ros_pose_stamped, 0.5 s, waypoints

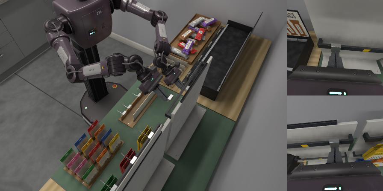R 779 -117 397, 79 15 -60, 18 -98 0, 3. L 736 120 207, 79 15 -60, 19 -98 0, 3. Base. Camera 1084 -567 1153, -41 42 -81, 72 69 0
right_pose: {position: {x: 0.7791, y: -0.1167, z: 0.3973}, orientation: {x: -0.890, y: -0.082, z: -0.446, w: 0.042}}
right_gripper: {position: 0.0027}
left_pose: {position: {x: 0.7357, y: 0.1202, z: 0.2067}, orientation: {x: -0.891, y: -0.083, z: -0.445, w: 0.042}}
left_gripper: {position: 0.0027}
base: {forward: 0.0000, left: 0.0000, turn_left: 0.000}

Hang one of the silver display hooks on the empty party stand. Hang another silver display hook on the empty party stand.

right_pose: {position: {x: 0.8000, y: -0.1130, z: 0.3970}, orientation: {x: -0.893, y: -0.085, z: -0.441, w: 0.036}}
right_gripper: {position: 0.0000}
left_pose: {position: {x: 0.7576, y: 0.1219, z: 0.2067}, orientation: {x: -0.894, y: -0.086, z: -0.439, w: 0.030}}
left_gripper: {position: 0.0001}
base: {forward: 0.0000, left: 0.0001, turn_left: 0.000}
